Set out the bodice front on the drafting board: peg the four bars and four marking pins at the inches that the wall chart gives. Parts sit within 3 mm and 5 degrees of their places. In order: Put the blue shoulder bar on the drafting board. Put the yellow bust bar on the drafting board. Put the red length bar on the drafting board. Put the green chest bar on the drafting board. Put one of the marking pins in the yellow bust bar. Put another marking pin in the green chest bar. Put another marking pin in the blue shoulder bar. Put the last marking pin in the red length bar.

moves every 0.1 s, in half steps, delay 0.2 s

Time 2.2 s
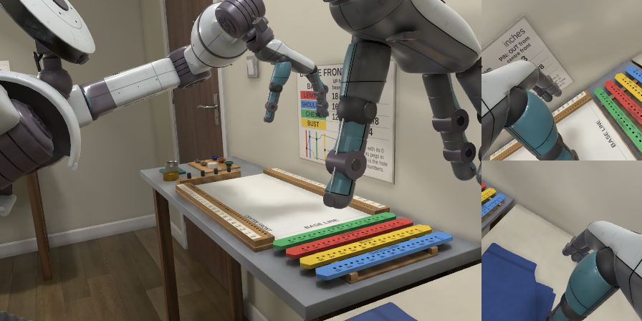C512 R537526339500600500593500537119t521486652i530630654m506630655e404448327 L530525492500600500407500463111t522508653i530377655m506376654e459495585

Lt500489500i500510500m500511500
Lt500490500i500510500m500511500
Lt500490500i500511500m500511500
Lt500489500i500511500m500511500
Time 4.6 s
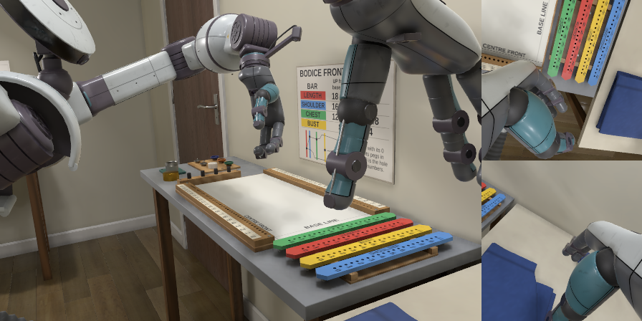C512 R537526339500600500593500537119t521486652i530630654m506630655e404448327 L509530449485537409486408465037t522471653i530413654m506412655e455488587

L517468472463436576500e491494508
L527468481465436577500e491490506
L534472488467438577500e491492508
L540476495469440577500e491492508
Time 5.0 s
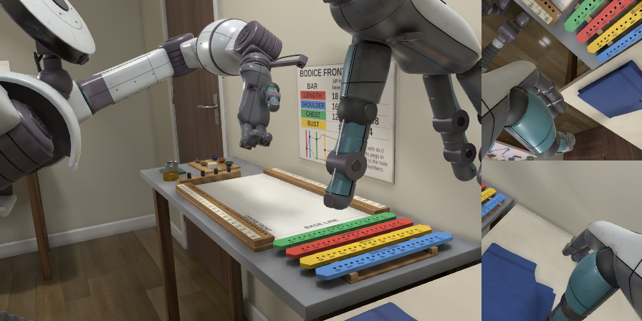C512 R537526339500600500593500537119t521486652i530630654m506630655e404448327 L512522442517511402543410497037t522471653i530413654m506412655e453486588

L543482502471442576500e491494508
L547488510473444576500e491496508
L547492514473446572500e491496508
L546496516474450568500e493498507
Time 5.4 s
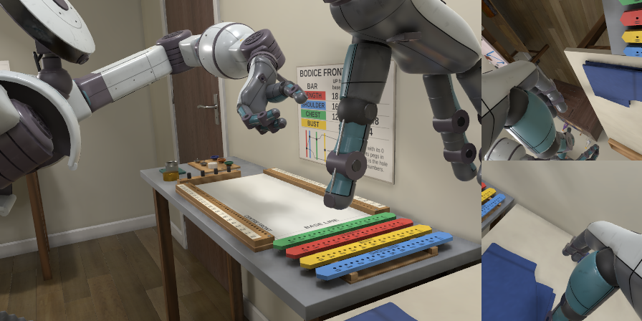C512 R537526339500600500593500537119t521486652i530630654m506630655e404448327 L521518442551511415575447539037t522471653i530413654m506412655e451483589

L542500519477454563500e493498507
L540504521478458557500e493494505
L537506522481464552500e493494505
L532508521482468546500
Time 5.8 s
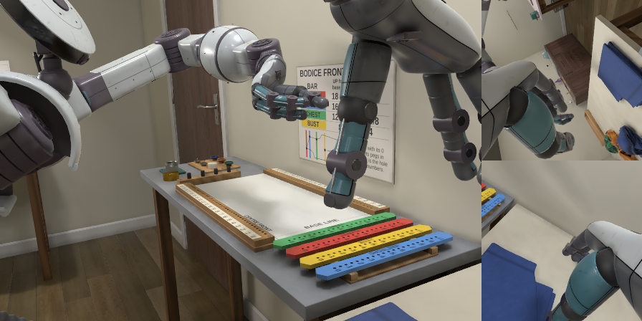C512 R537526339500600500593500537119t521486652i530630654m506630655e404448327 L531518446569527433571492570037t522471653i530413654m506412655e450482590

L526508520485472539500
L522508518487476531500
L517504513490482524500
L512504508493486518500
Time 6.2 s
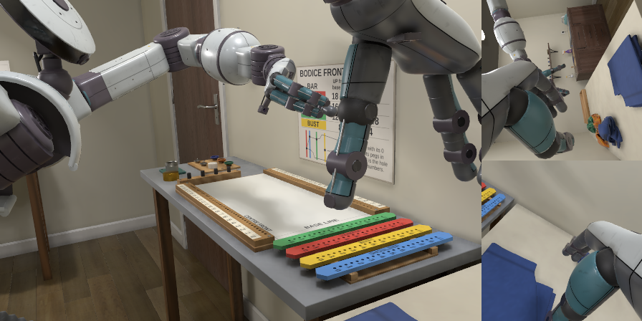C512 R537526339500600500593500537119t521486652i530630654m506630655e404448327 L538520450572542444552521583037t522471653i530413654m506412655e449481591

L507502505496492511500
hold
hold
hold
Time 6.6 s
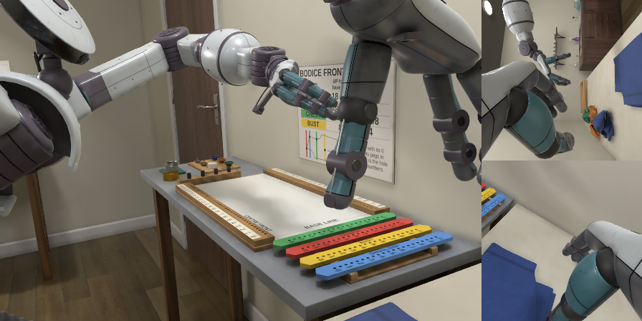C512 R537526339500600500593500537119t521486652i530630654m506630655e404448327 L540521452571548448542530586037t522471653i530413654m506412655e448480591

L502500500
L508498499500496498500
L523494494498492498500e508500490
L541490490494486501500e515502483
L559488489492480501500e522508478
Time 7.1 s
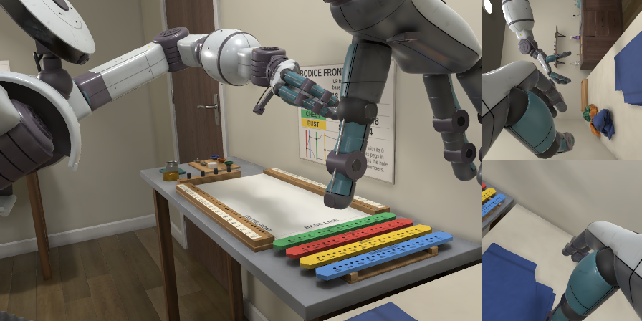C512 R537526339500600500593500537119t521486652i530630654m506630655e404448327 L541520452572547449541530586037t522471653i530413654m506412655e448481591

L574490491492472503500
L586494490492466503500
L594500493493462507500
L597512497496458513500e543536458
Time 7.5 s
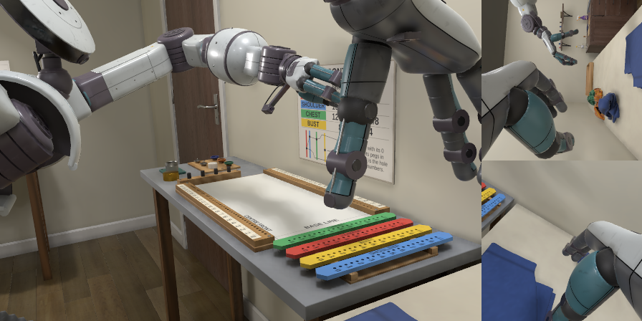C512 R537526339500600500593500537119t521486652i530630654m506630655e404448327 L554518451578547459527535590037t522471653i530413654m506412655e452482587

L594522501501456516500e544538453
L584546503506456523500e548546449
L571558501509458529500e547546445
L551572499513462536500e546548441
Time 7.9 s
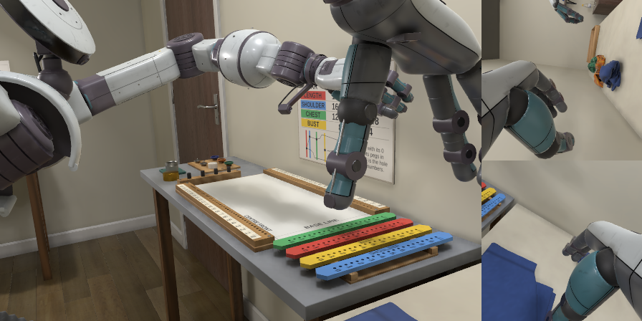C512 R537526339500600500593500537119t521486652i530630654m506630655e404448327 L573522451582554481497538593037t522471653i530413654m506412655e460487578

L530582495514470542500e546554439
L508594490513476548500e542560441
L491596485508482553500e537560445
L478594480502488557500e531564450
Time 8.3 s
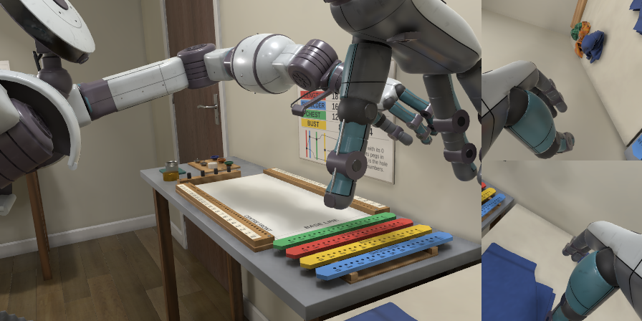C512 R537526339500600500593500537119t521486652i530630654m506630655e404447327 L582538452566575504467525591037t522471653i530413654m506412655e469495566

L469586475496494556500e527570457
L463580474491498552500e522574463
L463566474490502547500
L465552478489502539500
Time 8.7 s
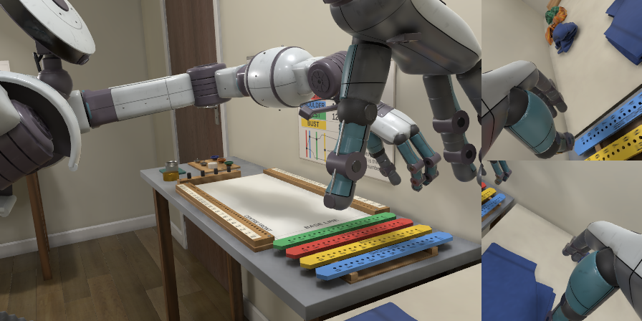C512 R537526339500600500593500537119t521486652i530630654m506630655e404448327 L575557448532594507454509588037t522471653i530413654m506412655e476509556

L468542479490504532500
L475526486491502526500
L484518489495502517500
L491508494498502509500
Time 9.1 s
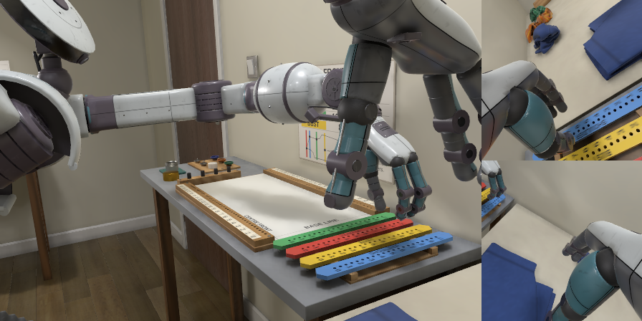C512 R537526339500600500593500537119t521486652i530630654m506630655e404448327 L568568443507600500455504589037t522471653i530413654m506412655e479520551

hold
hold
hold
hold
